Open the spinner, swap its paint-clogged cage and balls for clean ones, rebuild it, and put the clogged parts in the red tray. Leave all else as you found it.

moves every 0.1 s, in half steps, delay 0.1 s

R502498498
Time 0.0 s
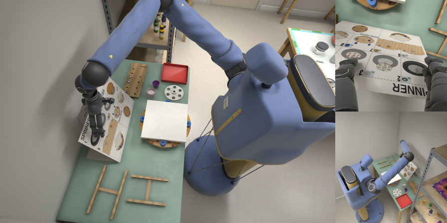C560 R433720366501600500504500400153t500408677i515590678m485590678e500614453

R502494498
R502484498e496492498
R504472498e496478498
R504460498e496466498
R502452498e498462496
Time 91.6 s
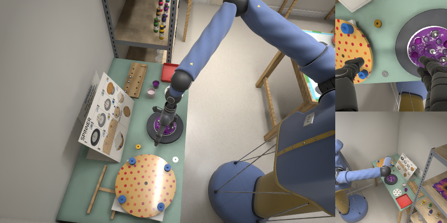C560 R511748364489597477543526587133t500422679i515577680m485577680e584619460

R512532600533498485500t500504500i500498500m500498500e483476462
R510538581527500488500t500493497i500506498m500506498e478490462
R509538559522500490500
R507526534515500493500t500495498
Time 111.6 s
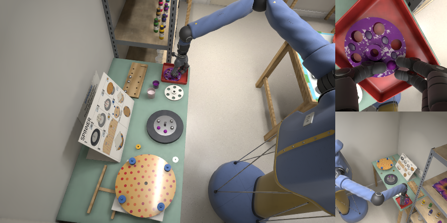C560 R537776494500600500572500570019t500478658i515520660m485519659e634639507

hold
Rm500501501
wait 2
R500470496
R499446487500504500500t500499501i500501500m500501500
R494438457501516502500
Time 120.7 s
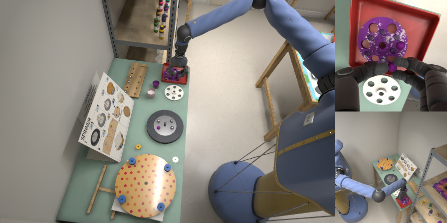C560 R533768484500600500600500507008t500483658i515514660m485513660e629634504

R502534499
R502530499
R501518497t500502499i500497499m500498499
R503506497t500500499i500499500m500499500
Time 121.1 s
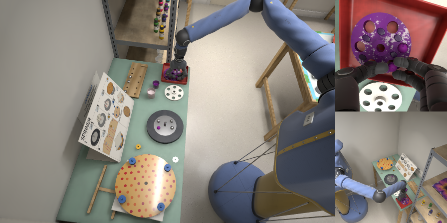C560 R532776484500600500600500507008t500483658i515514660m485513660e628638503

Rt500498500i500502500m500502500
Rt500497500i500503500m500503500
Rt500496500i500504500m500504500
R501498497i500505500m500506500
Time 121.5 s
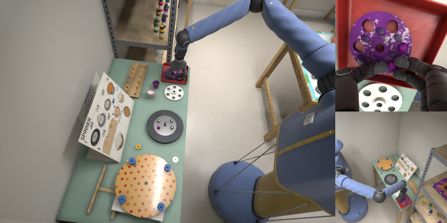C560 R533776484500600500600500507014t500480659i515517661m485516660e628639503

hold
hold
hold
hold
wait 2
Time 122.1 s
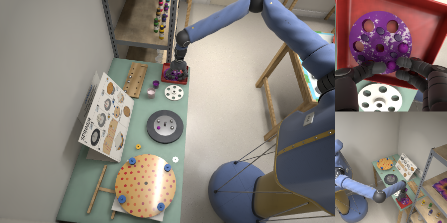C560 R533776484500600500600500507020t500478658i515521661m485521660e627639503

R500468496
R498442486500502500500t500499500i500501499
R487434453500508500500e485468487
R480446417500514500500m500501500
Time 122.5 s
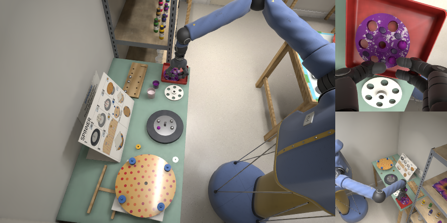C560 R532769482500600500600500506021t500478658i515521660m485521660e629636504

R470460391500518500500
R467472383499520498500
R469478382499518498500e438502460
R468480381500518500500e435496455
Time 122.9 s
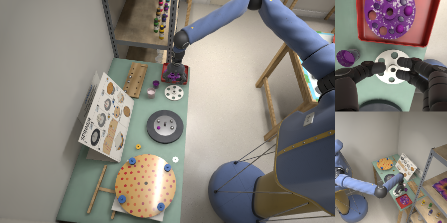C560 R526762460500600500600500493022t500477658i515521660m485522660e620633498

R470482382500520500500
R470484382500520500500
R469488380500520500500
R468488381498518501500e435508444
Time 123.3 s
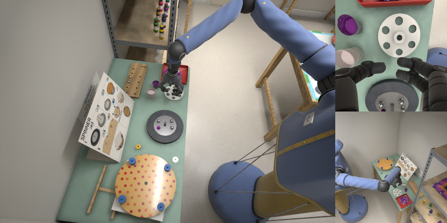C560 R519759436500600501598500478022t500477658i515521660m485522660e607632489

R468490381498518501500
R470492382500520500500
R470496377500520500500
R470496380500520500500e436514428
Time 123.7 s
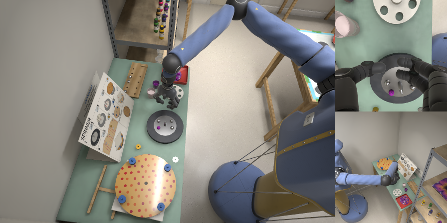C560 R513757411500600501594500465022t500477658i515521660m485522660e593633476

R468500381498520501500e434492413
R470504386498518501500e441482413
R474504404501514502500
R483506429500512500500
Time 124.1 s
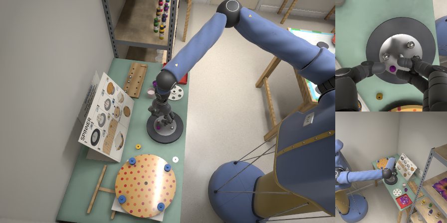C560 R506758387500600500588500452022t500477658i515521660m485522660e580632458

R493504461
R499500487
R501496497
hold
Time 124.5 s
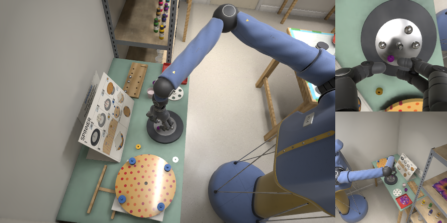C560 R504759380501600500586500449022t500477658i515521660m485522660e575634451

R501500497
R501516497
R499536498
R501546497
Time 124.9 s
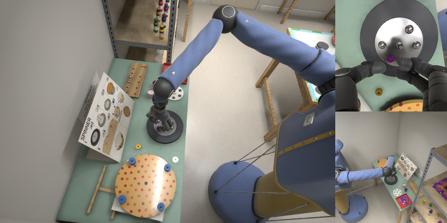C560 R504762380500600500586500449022t500477658i515521660m485522660e575635451

R501544497
R499538498
R502532499
R504518498
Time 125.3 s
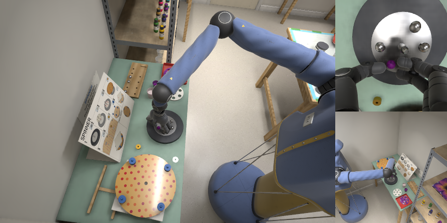C560 R504771380501600500586499449022t500477658i515521660m485522660e574641450

hold
hold
Rt500504500i500496500m500495499
Rt500505500
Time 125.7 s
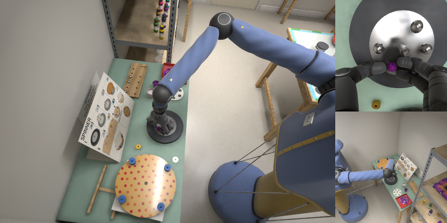C560 R504773380500600500586500449022t500477658i515521660m485522660e574643450

Rt500505500i500495500m500495499
Rt500504500i500495500m500495500
Ri500495500m500495500
Rt500499500i500499500m500499500
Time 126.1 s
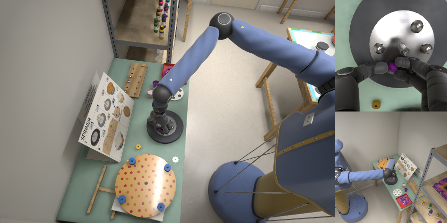C560 R504773380500600500586500449011t500482659i515516660m485515660e574643450

Rt500502497i500498498m500499498
Rt500506495i500496497m500497497
Rt500507495i500495497m500496497
R501490497t500507497i500494498m500495498
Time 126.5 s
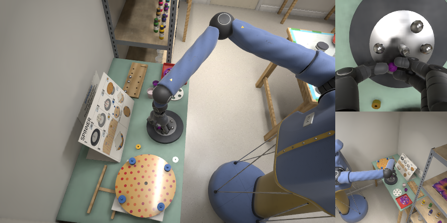C560 R504773380500600500586500449009t500483657i515515659m485515659e574643450

R501482497
R501472497m500494498e503480501
R501464497t500506498i500493497
R499458498
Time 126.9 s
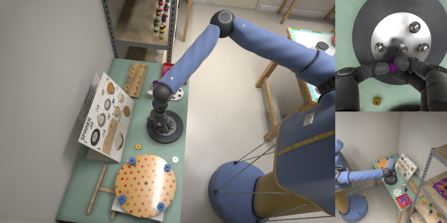C560 R504769380500600500586500449008t500484657i515515660m485514659e574641451

R501456497
R501458497
R501464497
R501480497
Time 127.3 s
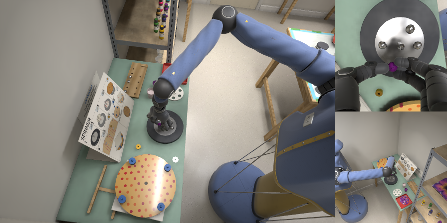C560 R504761380500600500586500449008t500484657i515515660m485514659e575635451

R501490497
hold
hold
R503494527500506500500
R507488558500512500500i500492496m500493497
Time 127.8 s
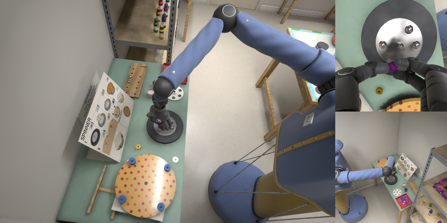C560 R504759380500600500586500449008t500484657i515515660m485514659e575634451

R510486590500518500500
R513486606500522500500e545496565
R513490615500524500500e551494569
R511492616501524502500
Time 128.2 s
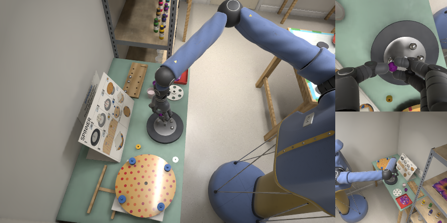C560 R506757397500600500579500439008t500484657i515515660m485514660e583633463

R511496616502524499500
R513498615502524499500
R513500615502524499500
R514502617502524499500e546506547
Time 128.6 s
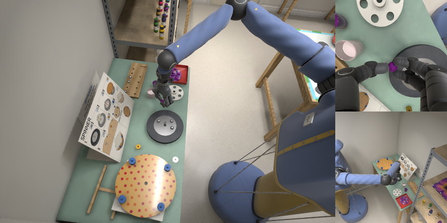C560 R508756422500600500567500426008t500484657i515515660m485514660e594633476

R513502615500524500500e544508544
R511502616501524502500e543512542
R512506613503522501500e542514538
R513508615502524499500e536512532
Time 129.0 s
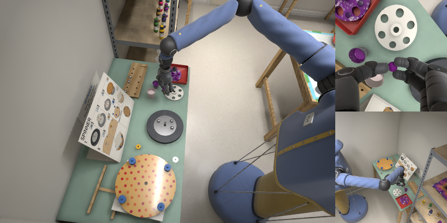C560 R510758447500600499553499415008t500484657i515515660m485514660e604634486

R512510613502524499500
R512510613503524501500
R514516612503522501500
R512518609500522500500
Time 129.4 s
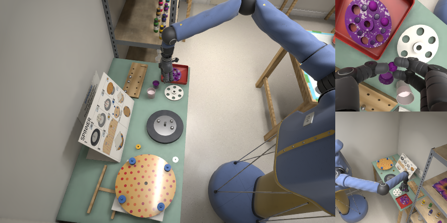C560 R512760471500600500538500407008t500484657i515515660m485514660e612637493

R510516590500518500500
R508512567503514501500e508516507
R504504533503508501500e497506499
hold
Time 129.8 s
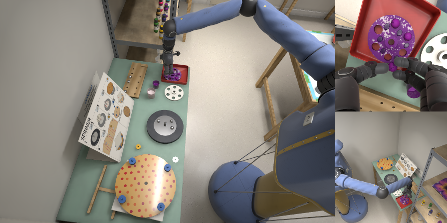C560 R514765491501600499525499403008t500484657i515515660m485514660e617641497

Rt500506498i500492495
hold
hold
hold
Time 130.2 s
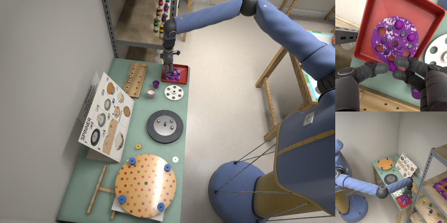C560 R514765493500600500524500403008t500484658i515515660m485514660e617640497

R502520495
R502542495
R500550496
R499540498t500504499i500493496m500495497
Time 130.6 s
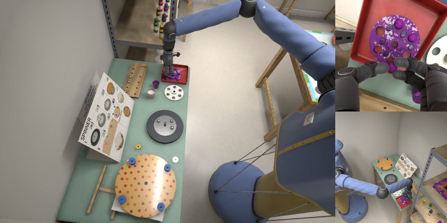C560 R514769492501600500524500403008t500484658i515515660m485514660e616643496

R501522497t500501500i500498499m500498499
Rt500499500i500501500m500501500
Rt500498500i500502500m500502500
Rt500497500i500504500m500504500
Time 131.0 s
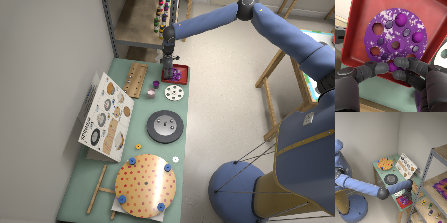C560 R514776492500600500524500403009t500483658i515515660m485514660e615647496

Rt500496500i500504500m500504500
Rm500504500
Rm500503500
hold
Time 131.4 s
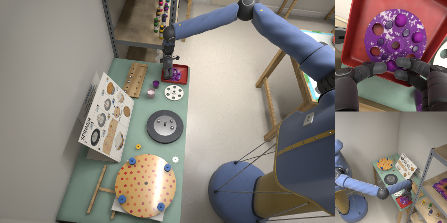C560 R514775492500600500524500403017t500479658i515519660m485518660e615647496

hold
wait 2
R501470497
R504446489t500496500i500504499m500504500
R516442458500494500500t500492500i500507499m500507500
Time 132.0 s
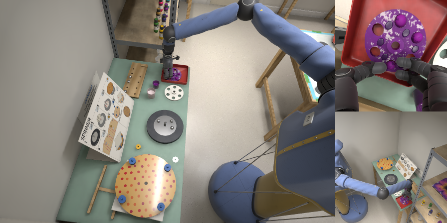C560 R514774492500600500524500403019t500479658i515520660m485520660e615646496

R530460421500488500500i500507500m500507500e514474507
R540478399500486500500e511482506
R541484391500484500500e505488502
R540488390499484498500
